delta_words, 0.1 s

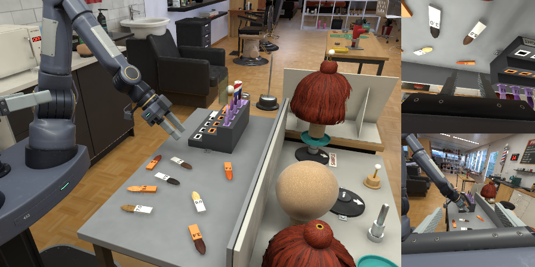R -327 201 524, 62 7 78, 77 -24 -59, 110. L -75 434 816, 67 73 -16, 22 1 98, 42. Base. Camera 559, -1 48 88, 100 2 0

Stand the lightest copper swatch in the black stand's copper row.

R right 0 L left 31 down 14 near 35 tipaway 1 ccw 2 tipleft 2 B500500500
